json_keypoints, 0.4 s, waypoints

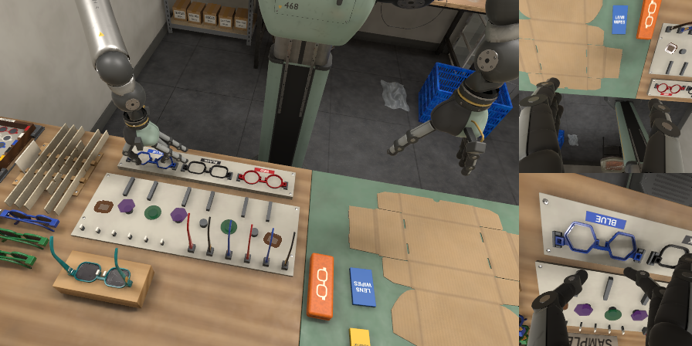R 423 -395 60, 1 4 -100, -28 96 3, 54, tips 0 -36 145, 23 102 130, 0 35 147, -23 102 129. L 487 290 327, 0 0 -100, 0 -100 0, 126, tips 0 76 145, 23 -74 147, 0 -74 147, -23 -74 147. Base. Camera 991 -34 815, -61 -4 -79, -16 98 8
{"right": {"points": [421.5, -399.1, 179.9, 433.3, -430.0, 58.8, 412.3, -359.5, 61.1], "thumb": [0.0, -36.2, 144.9], "index": [23.0, 102.0, 129.8], "middle": [0.0, 35.1, 146.6], "ring": [-23.0, 102.3, 129.5]}, "left": {"points": [487.0, 289.4, 446.8, 486.6, 216.6, 326.7, 486.6, 362.7, 326.9], "thumb": [0.0, 75.7, 144.9], "index": [23.0, -74.0, 146.6], "middle": [0.0, -74.0, 146.6], "ring": [-23.0, -74.0, 146.6]}, "base": [0.0, 0.0, 0.000]}

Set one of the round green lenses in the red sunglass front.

{"right": {"points": [480.6, -376.8, 176.5, 507.1, -400.1, 55.9, 454.5, -347.4, 57.2], "thumb": [0.0, -37.0, 145.0], "index": [23.0, 103.5, 128.1], "middle": [0.0, 35.8, 146.6], "ring": [-23.0, 102.0, 129.9]}, "left": {"points": [486.5, 289.7, 447.0, 486.2, 216.7, 326.9, 486.3, 362.8, 327.0]}, "base": [0.1, -0.1, 0.000]}
